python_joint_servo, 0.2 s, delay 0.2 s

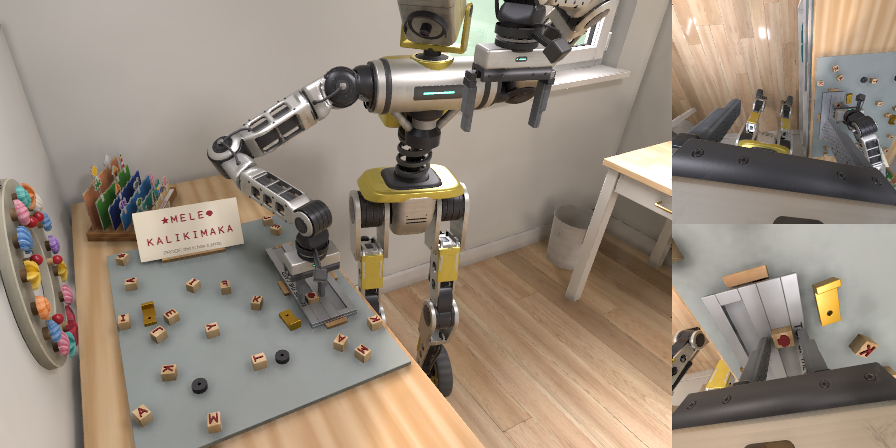R joints 22 64 -42 113 -117 89 21, 336 -329 49, -8 -3 -100, 29 -96 0, 38. L joints 136 0 -113 59 -40 98 -127, 442 -14 475, 0 0 -100, 0 -100 0, 110. Torso joints 485. Base. Camera 1157 -405 766, -83 13 -54, 15 99 0
right.servo_j([0.386, 1.124, -0.724, 1.967, -2.039, 1.554, 0.363])
right.gripper.move(0.038)
left.servo_j([2.382, 0.001, -1.977, 1.035, -0.694, 1.707, -2.219])
left.gripper.move(0.110)
torso.move(0.485)
base.move(0.000, 0.000, 0.000)

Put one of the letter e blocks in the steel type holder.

right.servo_j([0.391, 1.216, -0.680, 1.972, -1.956, 1.548, 0.275])
right.gripper.move(0.032)
